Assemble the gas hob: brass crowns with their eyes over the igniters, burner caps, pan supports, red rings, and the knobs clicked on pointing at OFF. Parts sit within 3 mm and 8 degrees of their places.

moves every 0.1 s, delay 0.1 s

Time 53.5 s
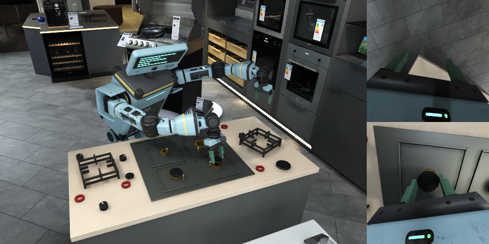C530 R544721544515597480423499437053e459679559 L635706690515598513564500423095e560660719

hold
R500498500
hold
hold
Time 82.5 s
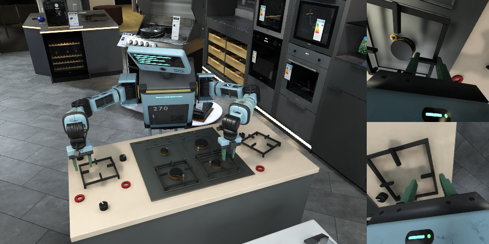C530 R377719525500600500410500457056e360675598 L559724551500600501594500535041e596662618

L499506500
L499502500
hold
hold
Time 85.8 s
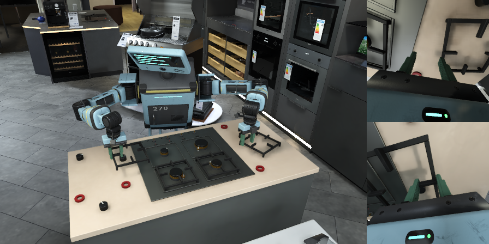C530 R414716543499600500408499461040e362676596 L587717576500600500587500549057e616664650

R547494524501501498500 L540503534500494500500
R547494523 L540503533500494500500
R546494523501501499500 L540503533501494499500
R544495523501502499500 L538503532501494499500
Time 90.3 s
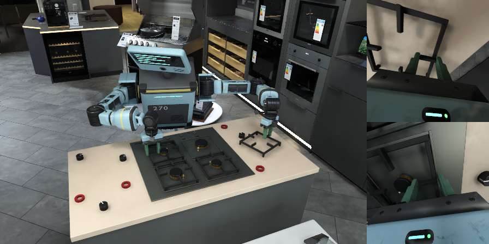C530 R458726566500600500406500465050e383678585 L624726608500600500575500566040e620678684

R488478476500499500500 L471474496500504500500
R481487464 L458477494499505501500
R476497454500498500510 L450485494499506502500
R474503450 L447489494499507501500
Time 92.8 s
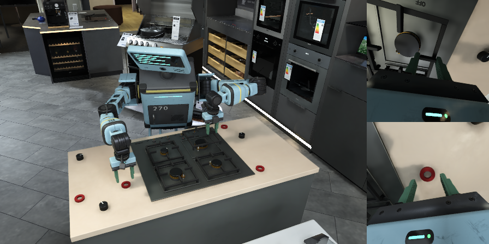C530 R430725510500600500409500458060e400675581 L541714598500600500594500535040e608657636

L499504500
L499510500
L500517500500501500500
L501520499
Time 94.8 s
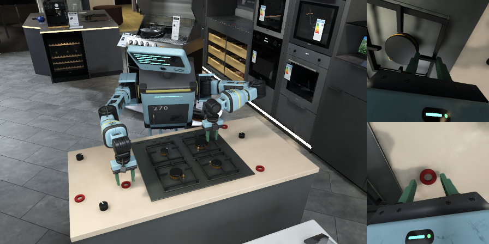C530 R430730510500600500409500459060e400677581 L541725598501600500594499535040e608660634

R500505500500499500500
R500502500
hold
hold
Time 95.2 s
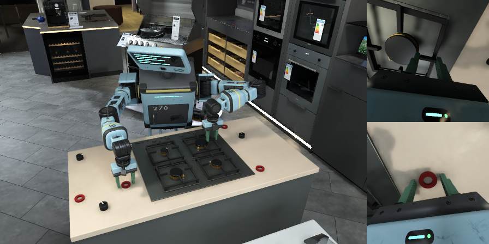C530 R430733510500600500409500458060e401679581 L541725598501600500594499535040e608660634

R500500501500500500470 L499500500500500500510
L499500500500500500505
L500500501
hold
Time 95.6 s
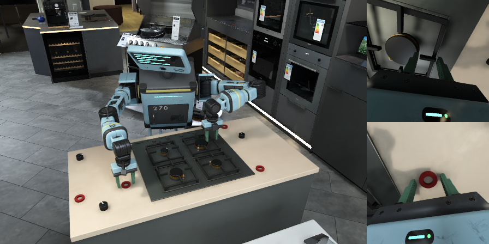C530 R430733510500600500409500458060e400679581 L541725598502600500594498535046e607660633

hold
hold
hold
hold
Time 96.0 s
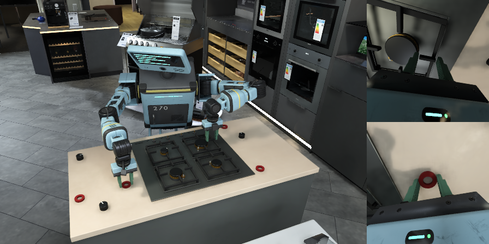C530 R430733510500600500409500458043e400679581 L541725598501600500594499535045e608660634

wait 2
R500493500 L501494499
R501486502 L503488497500501500500
R504478513 L512486489500504500500
R506475525 L521487480500507500500
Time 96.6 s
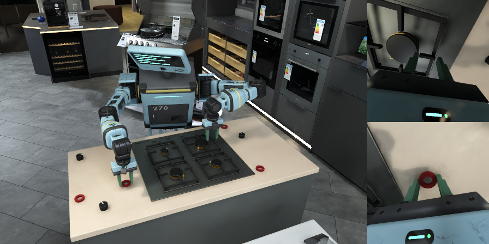C530 R431731511500600500409500458043e400678581 L542723597501600500594499534045e608660634

R509481536 L529492473500510500500
R512489545 L533498469500511500515
R514494551501501499500e468497510 L536502466500512500500
R514495552 L537503465499513500500
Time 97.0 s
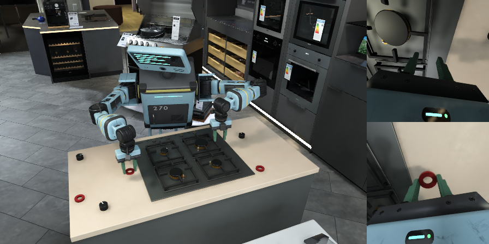C530 R434722525500600499409499458043e386675584 L553719587501600501598499521047e610661637

R514495554 L538503464499514500500e499501498
R515495555 L538504464499514499500
R515496554 L537505464500513499500
R514497554 L538506464500513500500
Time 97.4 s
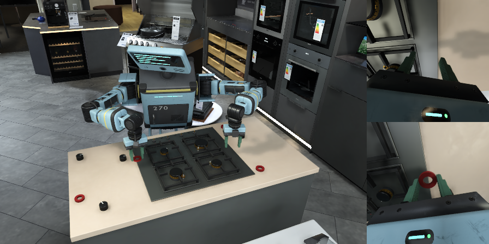C530 R440720548500600499409500458043e376674589 L569721571500600500600500501060e609662636

R514498554 L538505464499514500500
R515498554 L538506464499513499500
R515498555 L536507465500513499500
R514498553e506497497 L533507467500512500500
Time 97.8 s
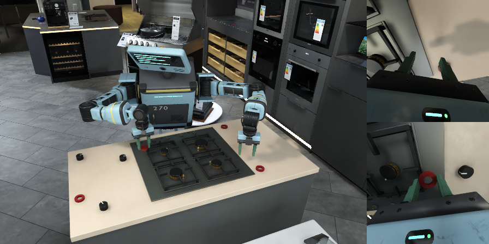C530 R446719568500600499409500458043e373675590 L584723558500600500599500484060e606665630

R514499553e510496495 L528506472499510500500
R515500553e514496493 L520504480499508499500
R513501546 L512502488499505499500
R510504536 L505501493
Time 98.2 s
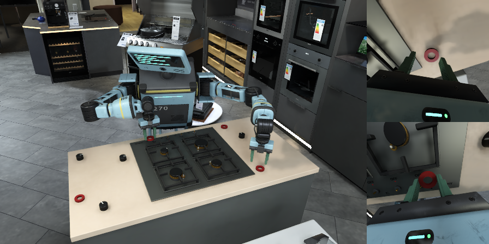C530 R452719594500600499409499458043e377673588 L599726544500600501594501467060e599667621

R506508523 L502502497
R503510511
R501508503
R500504500
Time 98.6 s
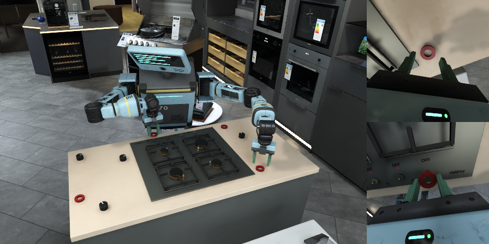C530 R455721605500600499409500458043e381674586 L600726543500600500594500466060e598667619

hold
R500500500
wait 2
R500506500
R499512500
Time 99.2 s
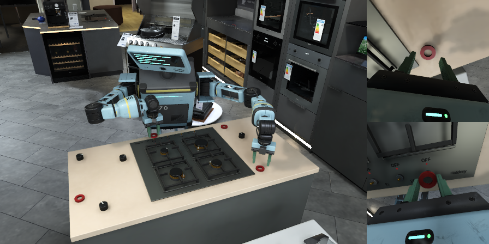C530 R455722605500600500409500458043e381675586 L600726542500600500594500466060e598667619

R499515500
R500515500
R500514500
R500512500
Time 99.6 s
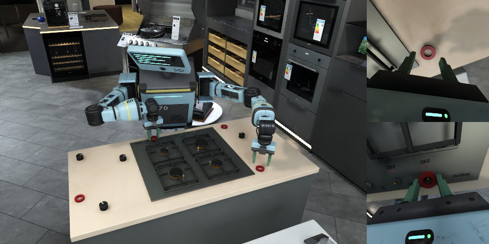C530 R455728605500600500409500458043e381679586 L600726542500600500594500466060e598667619

R500508500
R500505500
hold
hold
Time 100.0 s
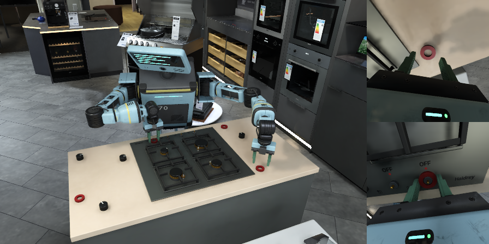C530 R455732605500600500409500458043e381681586 L600726542500600500594500466060e598667619

L500504500
L500509500
L500514500
L500517500
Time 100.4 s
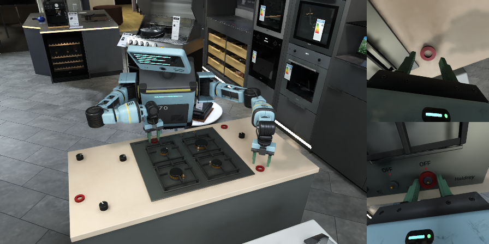C530 R455732605500600500409500459043e381681586 L600728543500600500594500466060e598668619

L500514500
L500509500
L500505499
hold
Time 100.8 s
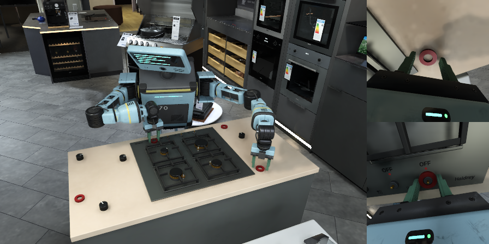C530 R455732605500600500409500459043e381681586 L600733543500600500594500466060e598671619

L500501500
R500501500501500500516 L500500500500501500470
hold
L500500500
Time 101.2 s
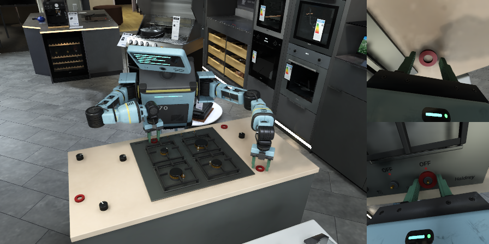C530 R455732605500600500409500458046e381681586 L600734543500600500594500465056e598671619

hold
hold
hold
R499494500 L500494500
R497487498 L497486502
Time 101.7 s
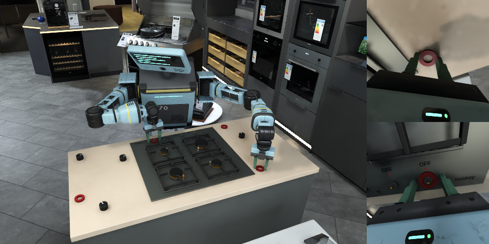C530 R455732605500600500409500458059e381682587 L600734542500600500594500465042e598671619

R487480493 L488478507
R475477488500500500503e470483513 L478475513e509483511
R463480483e457484522 L466480519
R456486480e451491529 L457489524
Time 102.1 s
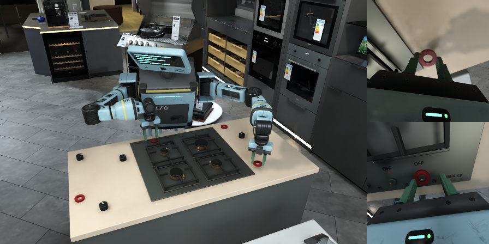C530 R449725602500600500409500458062e374677589 L595726545500600500594500465042e600666622

R452490477500500500500 L453494527
R452490477 L453495528
R452490477 L453495527
R452491477 L453496527
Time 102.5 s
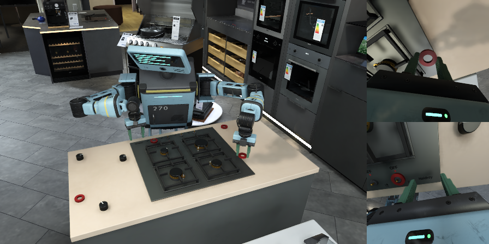C530 R430719593500600500409501458062e354674603 L576722556501600499594499465042e604663628

R451491477 L452496527501500501500e498494499
R452491477 L452496527e495493495
R452491477 L452497528e493492493
R453492477 L453497527
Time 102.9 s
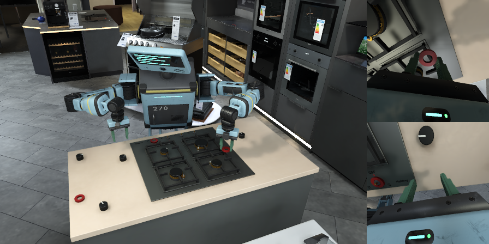C530 R408715583500600501409501458062e342674618 L555720568501600500594499465042e604661628

R452493477 L452498527
R451493477 L452498527
R452494477 L454499527
R452494476 L453499528e479490481
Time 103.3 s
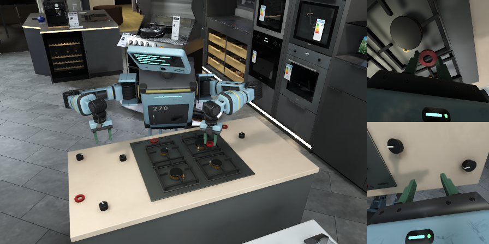C530 R388712573501600501409501458062e336674627 L535719580501600500594499465042e598658622

R451494476 L452499528e475489479
R452494477 L453499527501500501500e471490478
R452494477 L453499527e466492477
R451494477 L453500527e461491477
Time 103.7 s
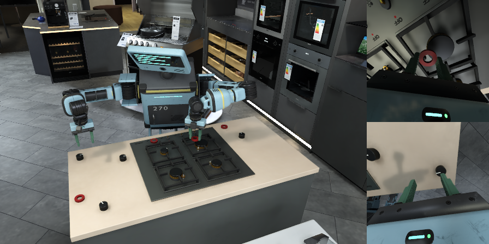C530 R367709563501600501409501458062e335673630 L515719592500600500594500465042e588654613

R451495476 L453501528e459492478
R452495476 L453500528e455492480
R453496477e509494484 L453501528e452492482
R456496478 L455501526
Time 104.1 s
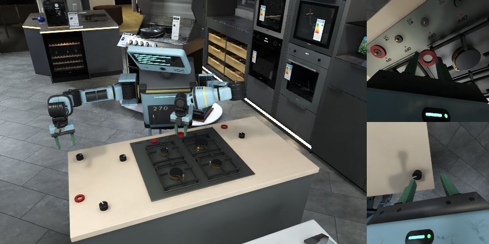C530 R345707553501600501409501458062e337673626 L494719603500600500594500465042e570650603

R464496482499501502500 L463503522
R475498487 L473507516
R485498491 L484509509
R494499495 L493509504
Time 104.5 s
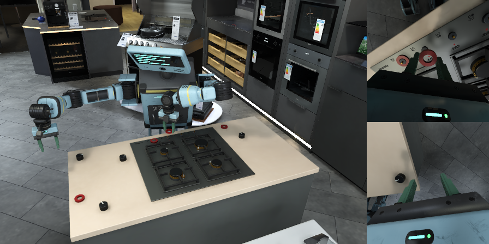C530 R329705546501600500409501459062e341670619 L478721613500600500594500465042e551648598

R498499498 L498506501
L500503500
hold
hold
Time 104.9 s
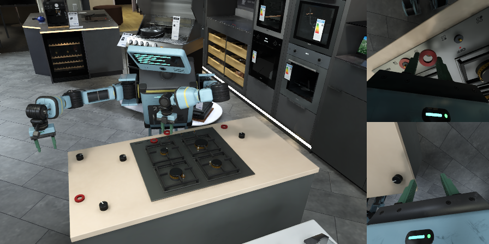C530 R328705544500600500409500459062e342670617 L476723614500600500594500465042e549650597

hold
L502506498
L503512497
L502515498
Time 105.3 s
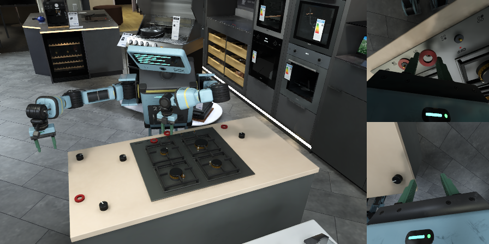C530 R328705544500600500409500459062e342670617 L477725613500600500594500465042e549650597

L501514499
L500513500
L500512500
L500509500
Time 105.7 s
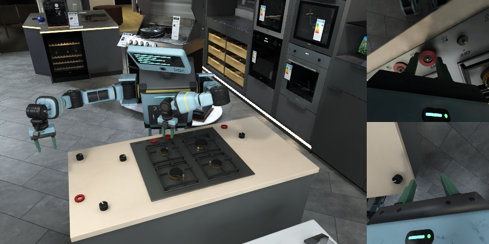C530 R328705544500600500409500459062e342670617 L477731613500600500594500465042e549654596

L500505500
L500502500
hold
hold
L500502500500500500516
